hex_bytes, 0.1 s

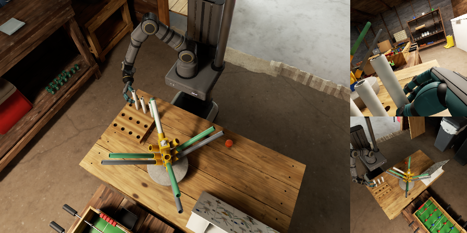R -267 1065 734, 66 39 -64, -70 0 -71, 15, tips 9 24 106, 19 52 105, 3 52 107. Base. Camera 1918, -3 87 50, 100 3 0

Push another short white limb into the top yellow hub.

84F8037DD800800800FF1800800800800800800800800800800800800
